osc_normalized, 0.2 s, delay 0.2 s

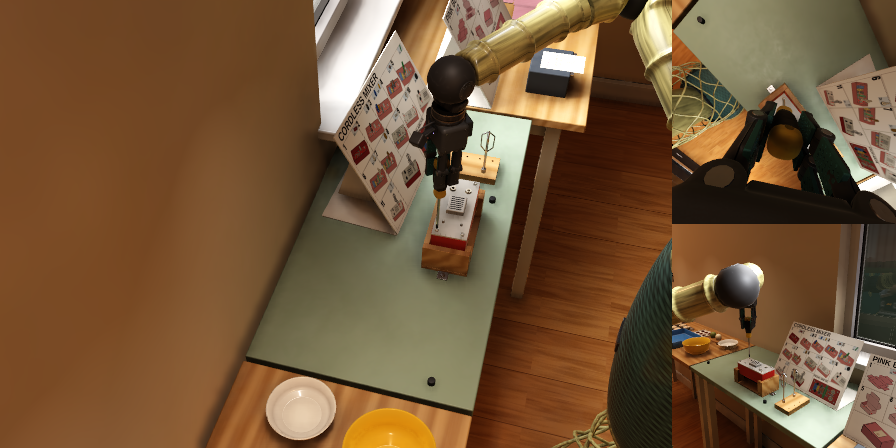R 606 -218 283, 1 1 -100, 69 -73 0, 31. Base. Camera 286 888 1393, 31 -60 -74, -91 -42 -4

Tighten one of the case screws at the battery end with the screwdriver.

[0.008, -0.005, 0.003, -0.001, 0.002, 0.601, 0.62, 0.000, 0.000, 0.000]
